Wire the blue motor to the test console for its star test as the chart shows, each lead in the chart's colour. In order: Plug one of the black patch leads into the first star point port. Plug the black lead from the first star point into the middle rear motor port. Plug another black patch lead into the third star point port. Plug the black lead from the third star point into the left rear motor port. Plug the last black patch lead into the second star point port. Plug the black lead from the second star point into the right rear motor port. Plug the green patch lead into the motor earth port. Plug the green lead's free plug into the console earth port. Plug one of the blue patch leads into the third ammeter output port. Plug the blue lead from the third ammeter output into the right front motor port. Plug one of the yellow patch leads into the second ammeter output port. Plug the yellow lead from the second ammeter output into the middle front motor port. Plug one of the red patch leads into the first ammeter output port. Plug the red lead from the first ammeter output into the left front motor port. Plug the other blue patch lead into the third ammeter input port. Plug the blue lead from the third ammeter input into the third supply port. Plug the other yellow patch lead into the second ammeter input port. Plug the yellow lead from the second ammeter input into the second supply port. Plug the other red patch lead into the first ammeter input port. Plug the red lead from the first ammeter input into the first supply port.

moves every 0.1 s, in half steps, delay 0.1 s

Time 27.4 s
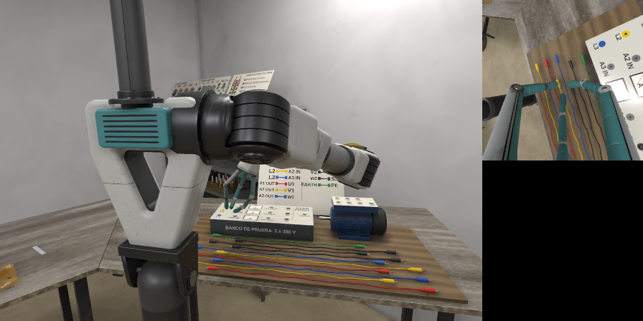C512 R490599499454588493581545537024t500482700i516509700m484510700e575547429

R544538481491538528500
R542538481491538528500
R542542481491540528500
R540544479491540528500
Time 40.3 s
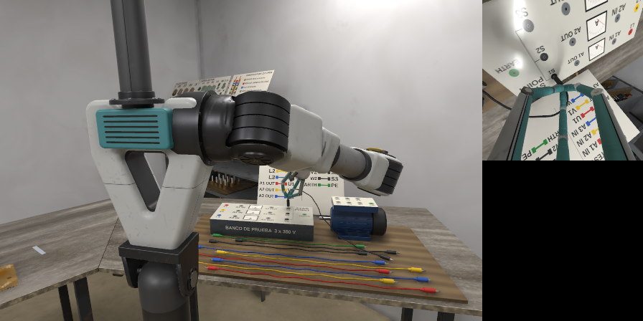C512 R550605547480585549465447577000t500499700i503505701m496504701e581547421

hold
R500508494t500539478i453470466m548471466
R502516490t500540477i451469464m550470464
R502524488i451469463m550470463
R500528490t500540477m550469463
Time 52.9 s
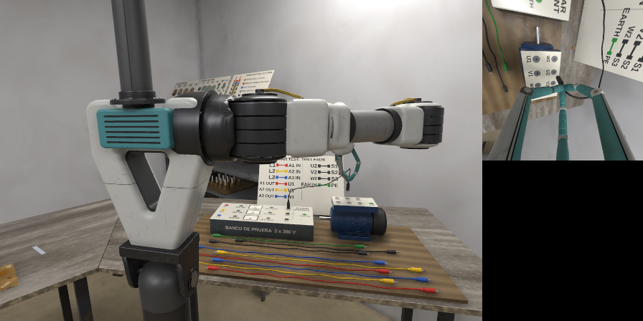C512 R605581525531589534556454569000t500497700i503504701m495503700e595516408

R488510490
R488516490
R492514494
R498512498
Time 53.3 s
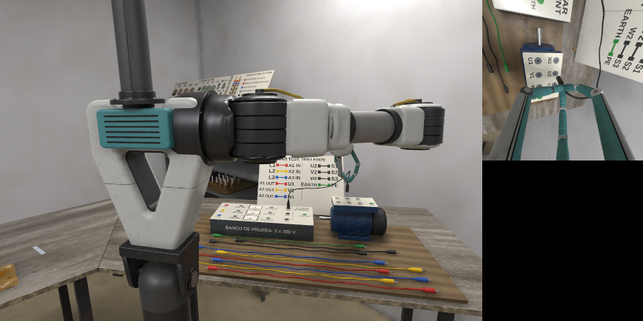C512 R604583524531589534555454569000t500497700i503504701m495503700e595517408

R502512500
R504512500
R504512502
R502512504
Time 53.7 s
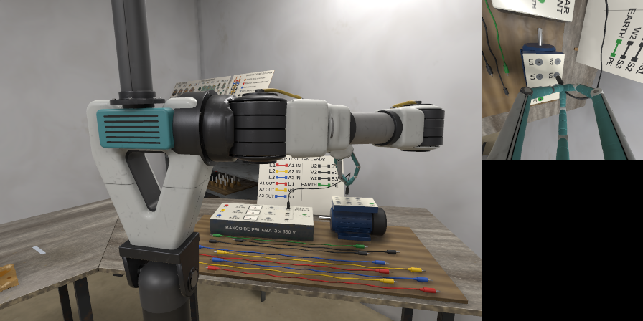C512 R605585524531589534556454569000t500497700i503504701m495503700e595518408

R498512508
R496508506
hold
R496502500
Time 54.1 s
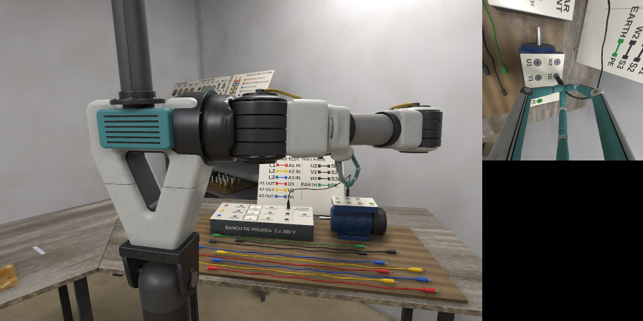C512 R605587525531589534555454569000t500498700i503504701m495503700e594518409

hold
hold
R496510498t500539478i453471466m548471466
R496520498t500540477i451470464m550470464
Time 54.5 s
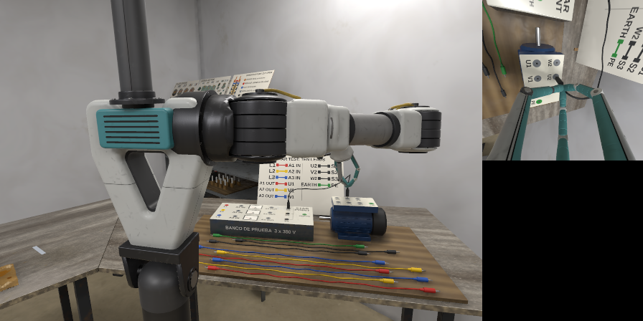C512 R605587525531589535555454569000t500498700i503504701m495503700e594519409

R494530496t500541477i450469463m551470464
R494534494
R494534494
R496534494t500536480i455471468m546472468
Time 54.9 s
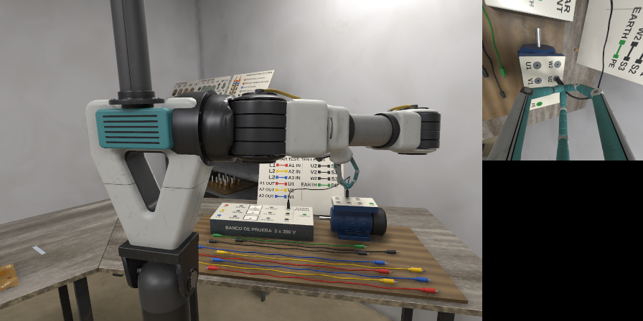C512 R604590525531588535555453569000t500499699i503505701m496504700e594520409

R498530496t500537480i454470467m547471467
hold
Rt500537480i453469466m548470467
Rt500538479i452469464m549469465
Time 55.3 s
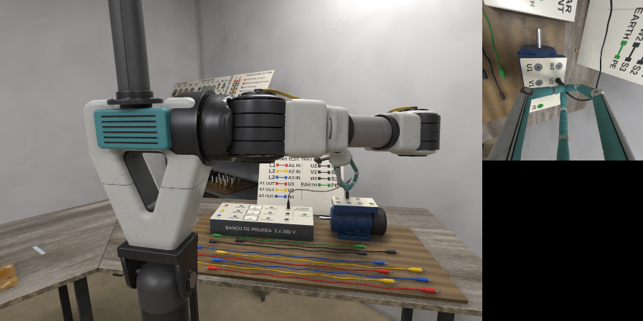C512 R604591525532588536555452568000t500500698i503505701m496505700e594521409

Rt500538478i451468463m550468464
hold
Rt500538478
hold
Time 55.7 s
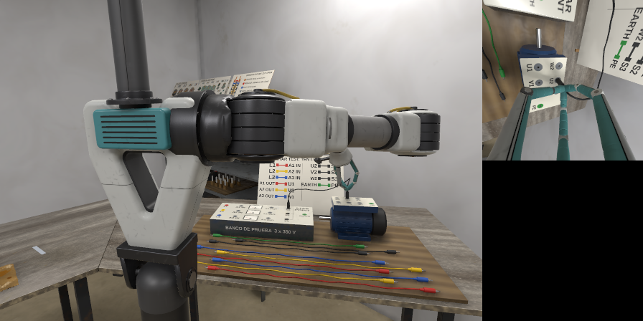C512 R604591525532588536555452568000t500500698i503506700m496505700e594521409

hold
hold
R500510498
R502500500e500490502
R502492502
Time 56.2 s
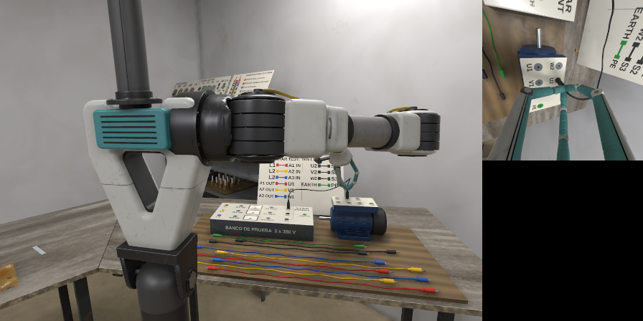C512 R604590525532588536555453569000t500500698i503506700m496505700e594520409

R502490502t500537479m550469464
Rt500526486i463475475m538476475
Rt500504496i488490491m513490491
R498498498t500488501i507501498m494502499
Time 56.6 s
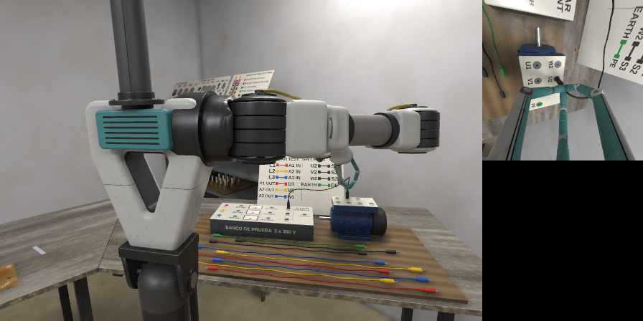C512 R605590526531589534555454569000t500498698i503504700m495503700e594519409

R496496496t500495502i503500500m498500500
R490482490t500493502i507503501m494504501
R482460484t500491501i511506501m490506501
R469432473500502502500t500491500i509505500
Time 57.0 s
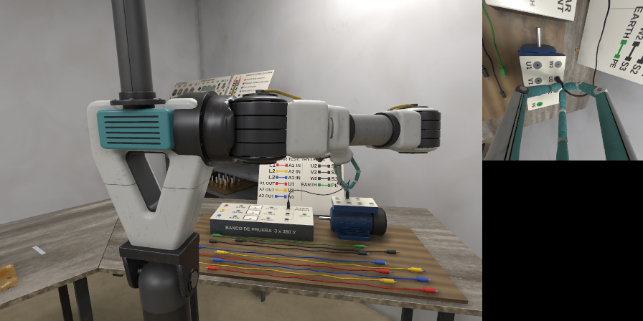C512 R604587524531589534556454569020t500484700i514508700m486508700e595518409

R453412465498504506500i504503500m495503500
R429412458494512514500m500500499
R407426456491518524500m501500500
R385460463487522532500m501500500e494476516
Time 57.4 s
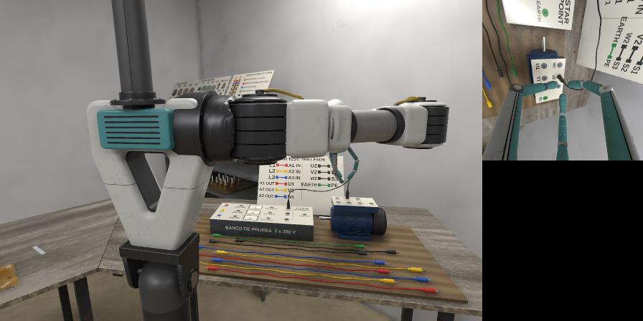C512 R595576519527591532561458567025t500482700i516510700m484509699e596514407

R375490471487526538500
R371518477485528540500
R374532481485528542500
R378542485485528542500
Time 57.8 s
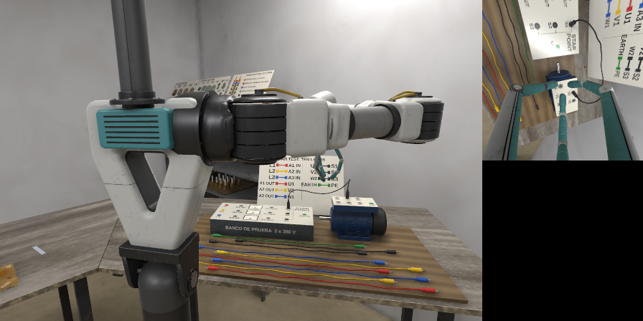C512 R575577514511597522577478559025t500482700i516510700m484510700e594513411

R384546485487528542500
R386546487487528542500e490524518
R388546486487528542500e490522518
R388544488487528542500
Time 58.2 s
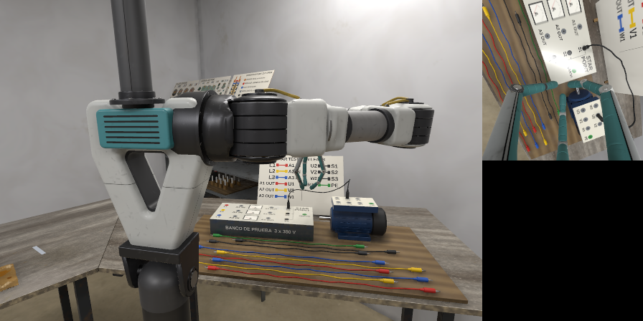C512 R554585512489598514589503546025t500482700i516510700m484510700e592517414

R390546488487528542500
R390546486487528542500
R390544486487528542500
R388542484487528542500
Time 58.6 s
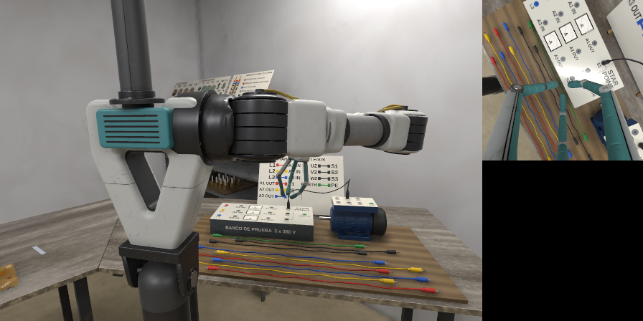C512 R538592510472595510591524533025t500482700i516510700m484510700e591522416

R388542484487528542500
R386544485487528542500e494538500
R386544485487528542500
R384546485487528542500
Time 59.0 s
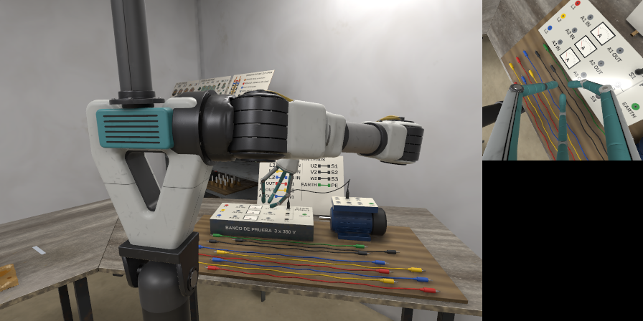C512 R519598508452587509587546516025t500482700i516510700m484510700e590528417

R382550483487528542500
R380556483487528542500
R380564483487528540500
R384576485487528540500
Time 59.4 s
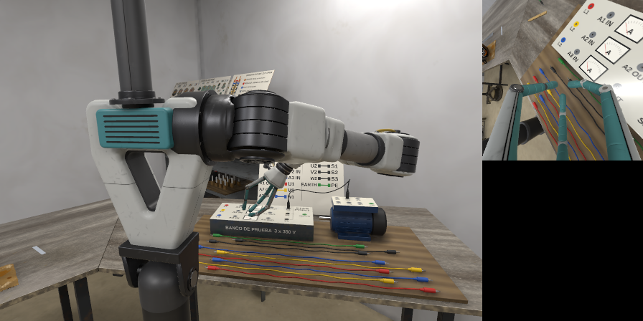C512 R499606506435575512576565500025t500482700i516510700m484510700e588537416

R392586486489526538500
R410588488491520528500
R432584492494514518500e474558503
R454570495e478540506
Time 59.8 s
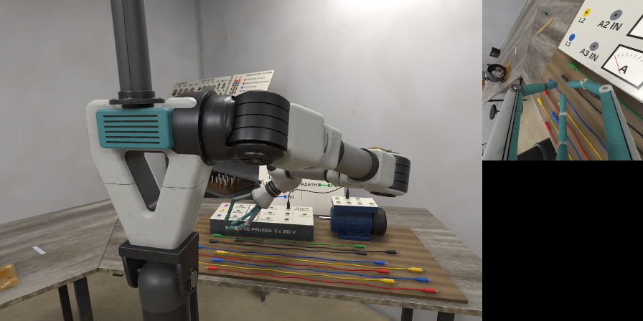C512 R484619504425564516563577487025t500482700i516510700m484510700e583548416

R470556499500504504500e482528506
R484534498
R490518498
hold
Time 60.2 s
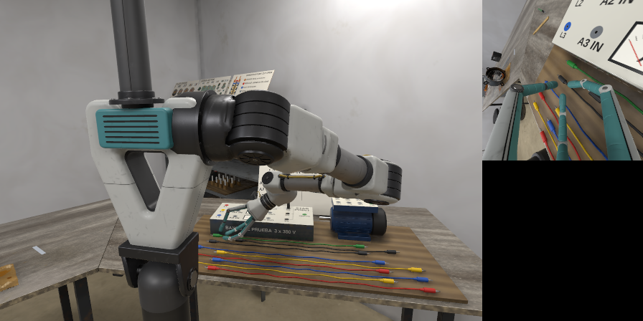C512 R480626504424563517561578486025t500482700i516510700m484510700e581552417

hold
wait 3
R486504502500498500500t500501500i500499500
R476512507t500506498i493495497m507496497
R470522509500496500500t500502500i498499500m502499500
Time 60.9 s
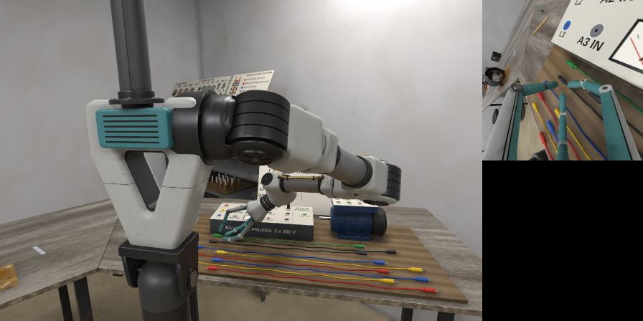C512 R479627505424563517561578487020t500484699i514508699m486508699e580553418

R474526507t500503499i497498499m503498499
R482526502t500509497i489494496m511493496
R490524500t500501500i499499500m501499500
R494522498t500505499i492496498m507496498
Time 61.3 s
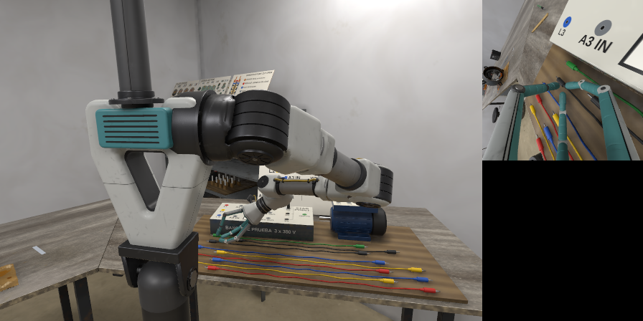C512 R476631506424563515561578487003t500491697i506504696m494503696e577555420

R498520498t500495502i506504503m494504503
hold
R498506500t500495502
Rm497502501
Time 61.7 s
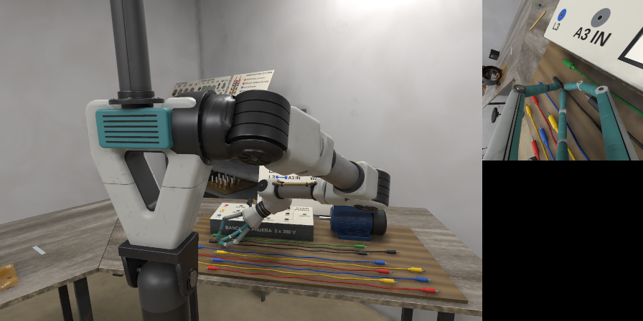C512 R476634506424563516561578487012t500486699i510505698m490505698e576557420

Rt500502500i500500501m500500501
Rt500505500i498499501m502499501
Rt500505500i497499501m503500501
Rt500505500i496499500m504499500
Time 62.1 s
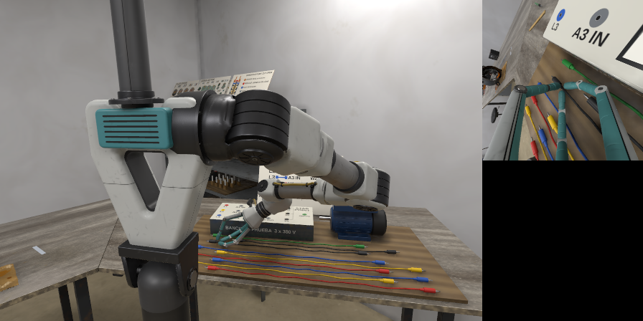C512 R476634506424563516561578487007t500490699i508503699m491503699e576557421

Rt500505500i496499500m504499500
Rt500505500i496499500m504499500
Rt500499500i495499500m505499500
R498492498t500499500i495498500
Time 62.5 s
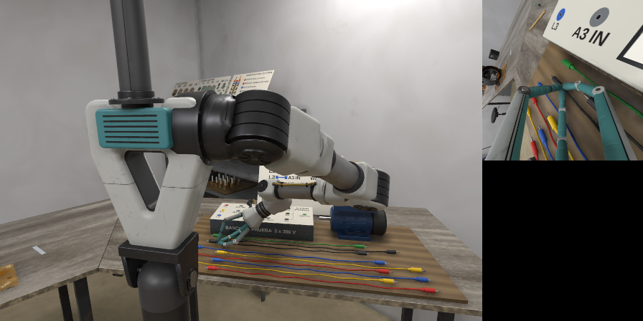C512 R476634506424563516561578487002t500493700i507502700m493503700e576557421

R496484498i494498499m506498499
R496468498i493498499m507498499
R498448498i492497499
R498426498m508497499
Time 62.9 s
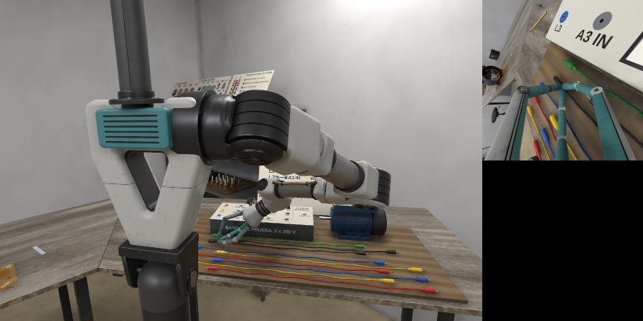C512 R476631506424563516562578487002t500491700i506502701m493502701e577555420

R498412498t500509497i487494494m513494494
R496428498t500518493i477489488m523489488
R498454498t500523490i469485483m531485483
hold
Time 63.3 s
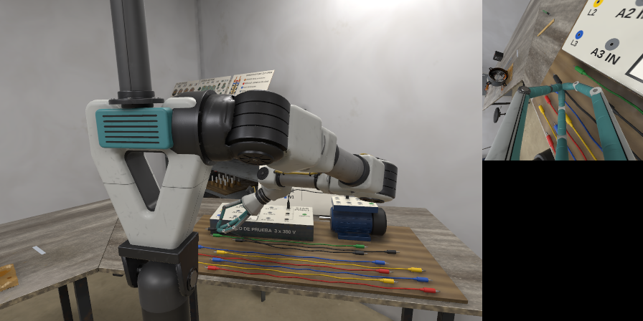C512 R476620506424563516562578487000t500495699i505501701m495501701e580550420

hold
hold
hold
R504472504506492496500t500523490i466482481m534482481e506480506
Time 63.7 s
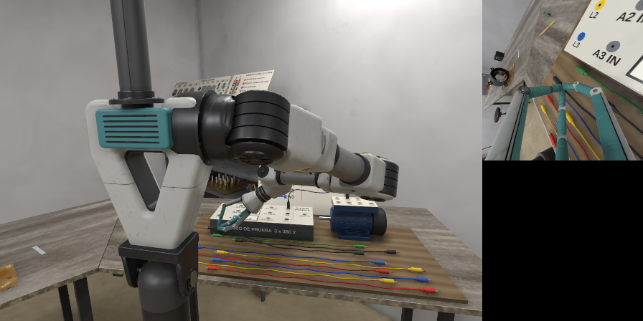C512 R476619506424563516561578487000t500495698i504501701m495502701e580550420

R516446508512486490500t500528487i461479476m539479476
R532428515520476484500i460478475m540478475
R544426515524470479500t500528486
R554432519526466477500
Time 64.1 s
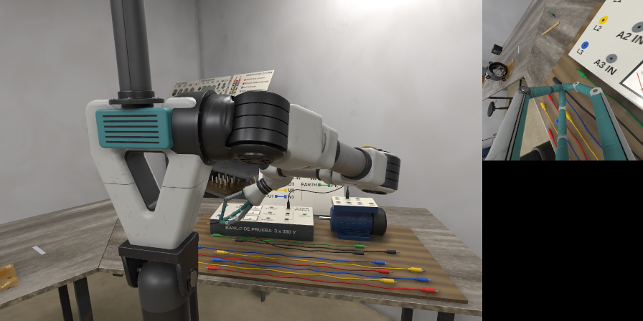C512 R480611507427567513567574500000t500496698i504502701m495502700e582544421

R560438519527464475500t500525488i463480477m537480478
R562446517529464475500t500526488i462479476m538479477
R560450515529464475500i461478476m539478476
R560454513529464475500t500527487i460477474m540478475
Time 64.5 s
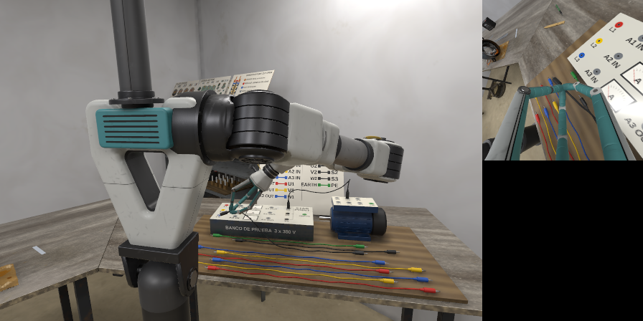C512 R491603510433574511574563524000t500497697i504502701m495502701e584538422

R558456511529464475500
R556460509529464475500
R554462507529464475500
R552464503529464475500
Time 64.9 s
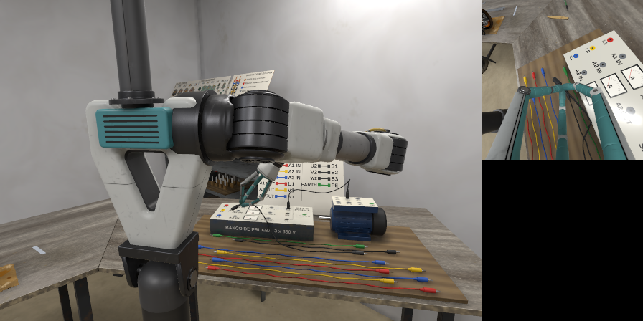C512 R501597512441580511574547548000t500497697i504502701m495502700e585533422

R550464503529464475500e514464492
R550466499529464475500e516468486
R548466497529464475500
R548468495529464475500
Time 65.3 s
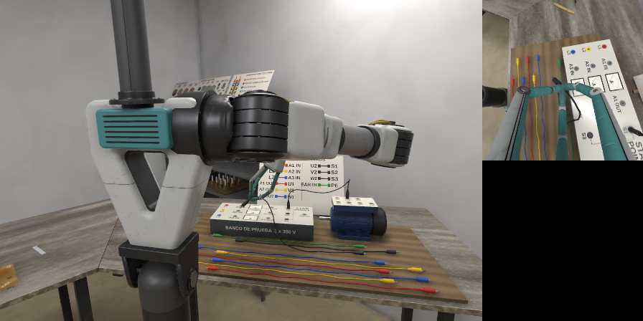C512 R510592512450585514567529568000t500497697i504502701m495502700e588528420

R546468495529464475500
R546470493529464473500
R546470491529464473500
R546472489529464475500
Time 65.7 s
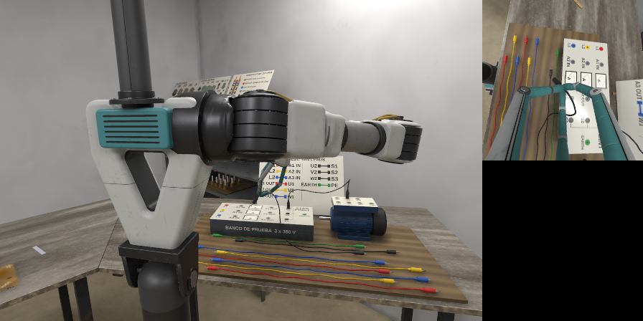C512 R518588512459589519555508583000t500497697i504502701m495502700e590525417

R546472487529464475500
R546476487529464475500
R546478485529464475500
R546480485529464475500
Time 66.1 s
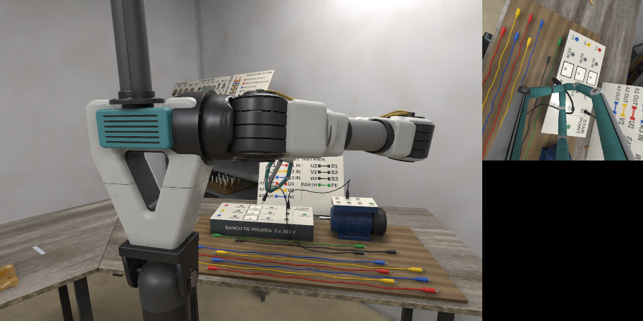C512 R526584511466590526537487592000t500497697i504502701m495502700e593523411

R546480483527464475500
R548484483529464475500
R550486485529464475500
R552490487529464475500
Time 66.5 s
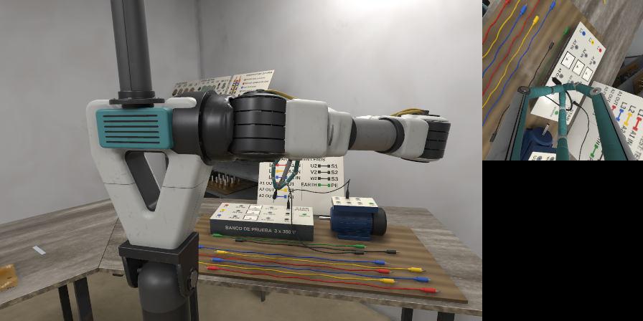C512 R535582509472589535516469594000t500497697i504502701m495502700e596522402

R554494491529464475500
R550504499529464475500i460477475
R544516507529464475500
R526532517529464475500
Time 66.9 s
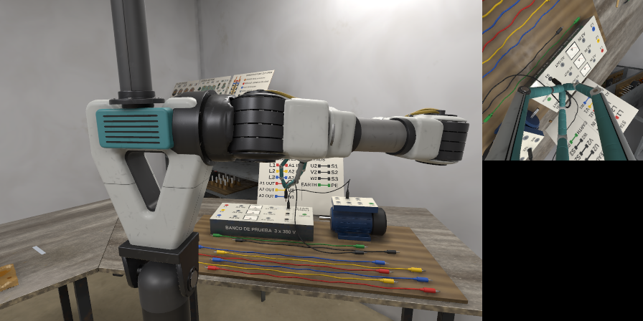C512 R543582509476587544493454588000t500498697i504502701m495502701e599522394

R511546526529464475500e502516484
R495560530528468477500e498522496
R485570530524474481500
R483570526516482488500
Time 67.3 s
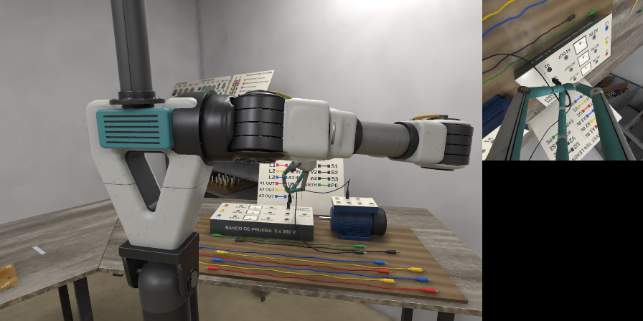C512 R545590514477582552471444577000t500498697i504502701m495502700e599525393

R484562520t500526488
R488542512
hold
R496506502
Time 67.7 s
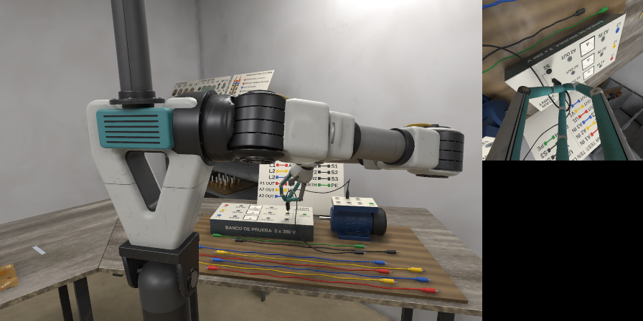C512 R543599517477581554466442574000t500498697i504502701m495502701e597530396

hold
hold
hold
hold
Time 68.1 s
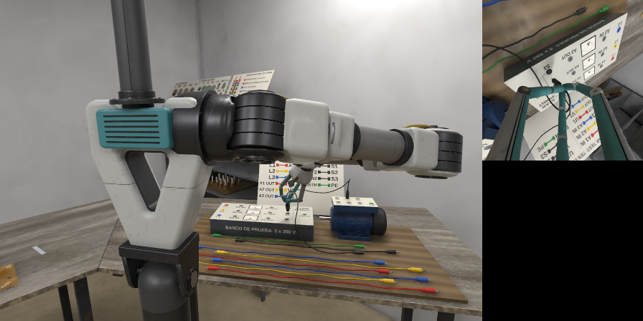C512 R543599518478581554467442574000t500498697i504502701m495502701e597530396

hold
hold
R500498498494500508500
R504498498488500516500
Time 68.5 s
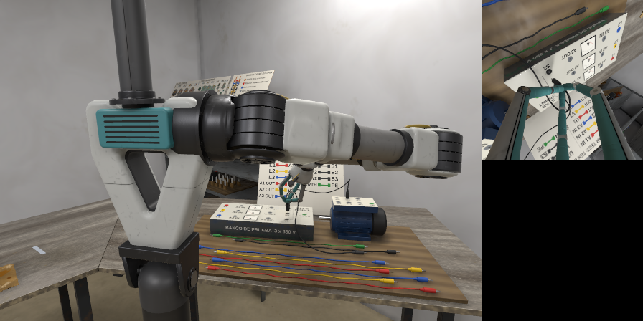C512 R543599518477581553467442574000t500498697i504502701m495502701e597530396

R506498500482500522500
R506496500483500524500
R502496500486500518500
hold
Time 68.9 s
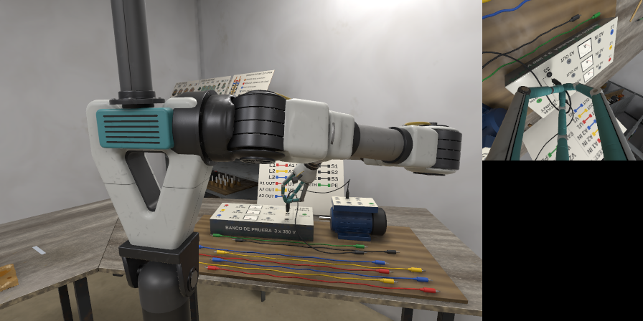C512 R544599517467582546474445579000t500498697i504502701m495502701e597528397

hold
hold
hold
hold
hold
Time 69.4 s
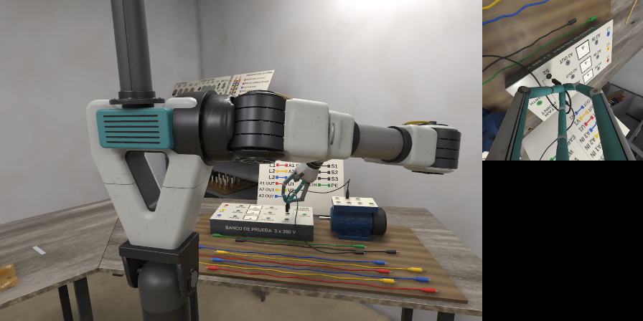C512 R544599517466582545475446580000t500498697i504502701m495502701e597528398

R496504494
R494510490
R494516490
R494514494
R496514500
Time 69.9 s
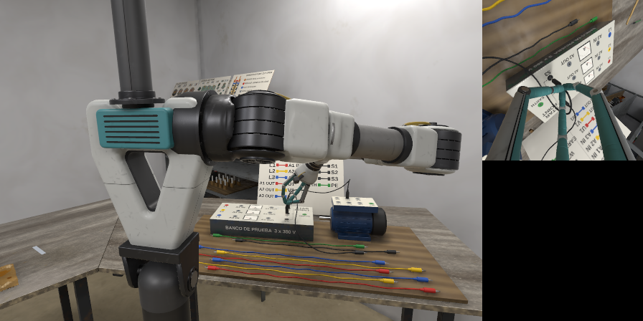C512 R543601516466582545475446580000t500498697i504502701m495502701e597529397

R496512504
R496512506
R496512506
R496512502
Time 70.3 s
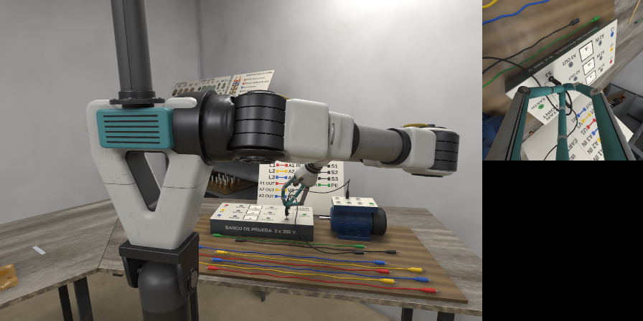C512 R543603517466582545475446580000t500498697i504502701m495502701e597530398

R496512498
hold
hold
R498502496
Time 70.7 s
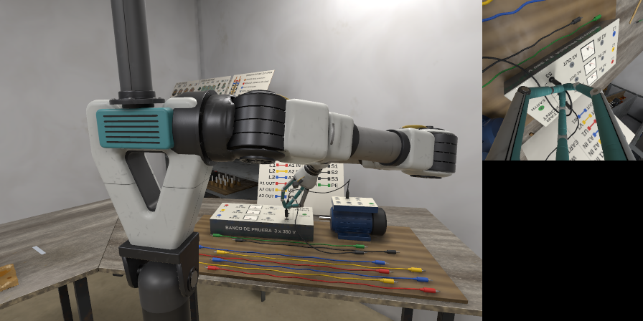C512 R543605517466582545475445580000t500498697i504502701m495502701e596530398

hold
hold
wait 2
R500508496
R502516496t500532483i452472465m548473466
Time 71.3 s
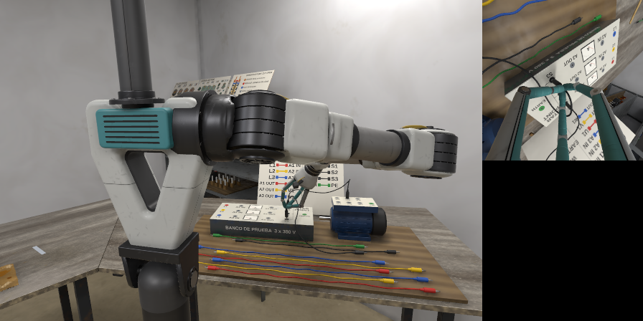C512 R543605517466582545475445580000t500498697i504502701m495502701e596530398

R504524494t500534482i450471463m550472464
R502530494t500534482
R502528494t500531484i452472465m548472466
R500528494t500526487i457474471m542475472
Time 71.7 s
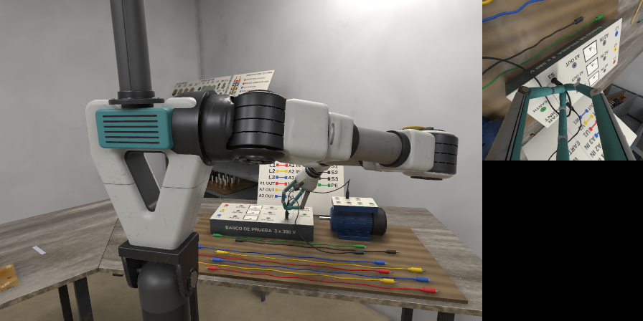C512 R544607517465582546475445580000t500500696i504503701m496504700e596531398

Rt500521491i463477477m537477478
Rt500516494i468481482m530481483
Rt500511497i475484487m524484488
Rt500505499i481488491m517488492
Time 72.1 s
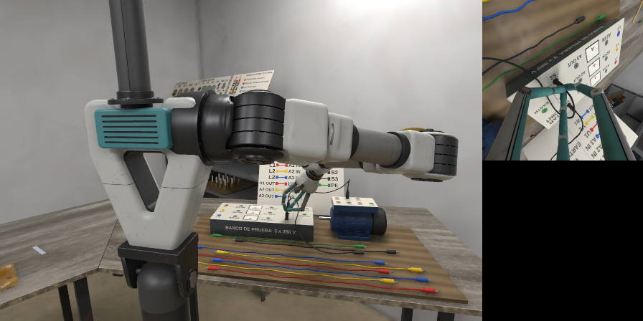C512 R544609517465582546475444579000t500501696i505504701m496505701e596532397

Rt500501500i487491494m512490494
Rt500501500
hold
Rm512490495
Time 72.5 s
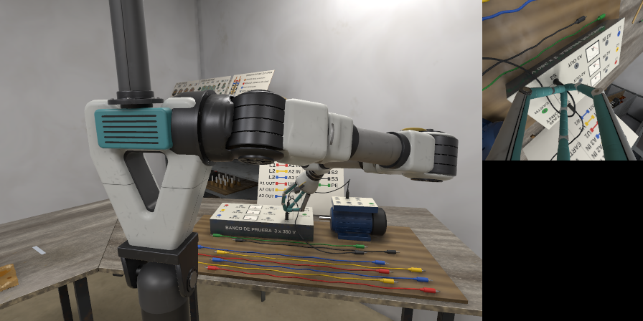C512 R544609517465582546475444579000t500500697i505505701m496506701e596532397

hold
hold
R498516494
R498518494
R498520494
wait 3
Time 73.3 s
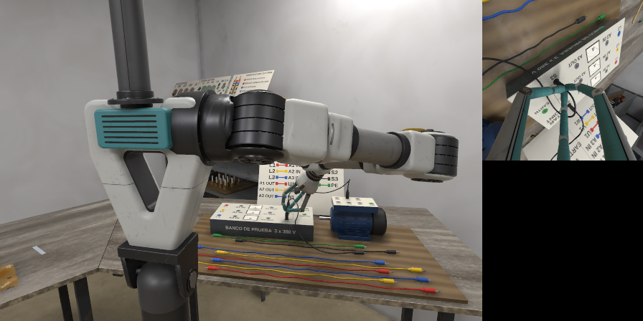C512 R544609517465581547475444579000t500500697i506506701m496507701e596532397

hold
R496508496
R496498498
R496492500
R494490502
Rt500498501i491493496m507493496
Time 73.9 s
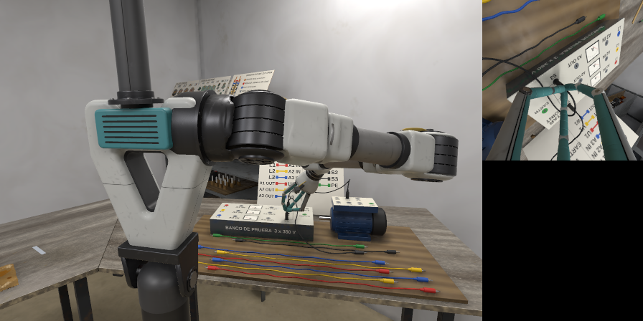C512 R544608517465582546475445580000t500499697i506505701m496506701e596532398

R496496500t500492502i500499498m499498498
Rt500488502i506503498m493502498
R500496498t500496502i501501499m498499499
R506482490t500496501i505503500m493502500
